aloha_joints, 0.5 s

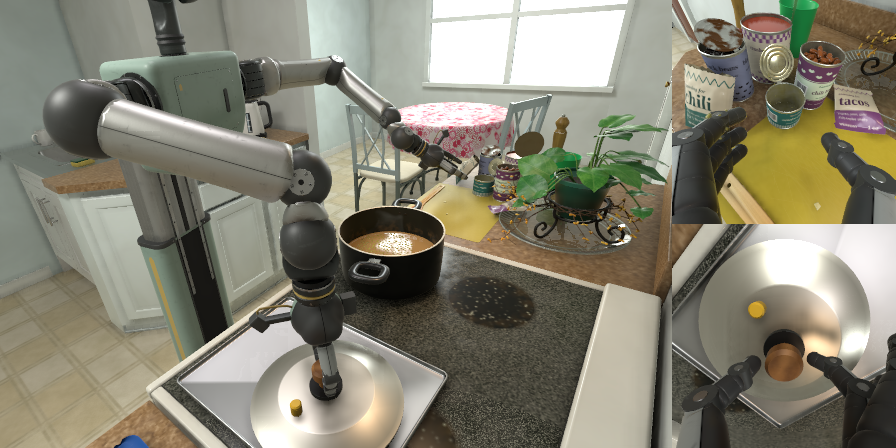R joints 101 42 -121 69 -70 16 -12, 622 -389 74, 1 0 -100, -65 76 0, 50, tips 0 -35 145, 23 102 129, 0 33 147, -23 101 131. L joints 93 70 -124 94 -14 -40 -147, 677 547 86, 75 37 -55, 45 -90 0, 81, tips 0 51 145, 23 -48 147, 0 -48 147, -23 -49 147. Torso joints 833. Base. Camera 850 -762 550, -40 80 -45, 91 42 -6
[1.620, 1.213, -2.161, 1.634, -0.244, -0.704, -2.573, 0.65, 0.000, 0.051, 0.145, 0.023, -0.048, 0.147, 0.000, -0.048, 0.147, -0.023, -0.049, 0.147, 1.766, 0.725, -2.118, 1.209, -1.217, 0.277, -0.214, 0.39, 0.000, -0.035, 0.145, 0.023, 0.102, 0.129, 0.000, 0.033, 0.147, -0.023, 0.101, 0.131, 0.833, 0.000, 0.000, 0.000]

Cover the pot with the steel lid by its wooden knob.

[1.620, 1.213, -2.161, 1.634, -0.244, -0.704, -2.573, 0.65, 0.000, 0.051, 0.145, 0.023, -0.048, 0.147, 0.000, -0.049, 0.147, -0.023, -0.048, 0.147, 1.766, 0.725, -2.118, 1.209, -1.217, 0.277, -0.214, 0.18, 0.000, -0.026, 0.145, 0.023, 0.102, 0.129, 0.000, 0.024, 0.147, -0.023, 0.103, 0.129, 0.833, 0.000, 0.000, 0.000]
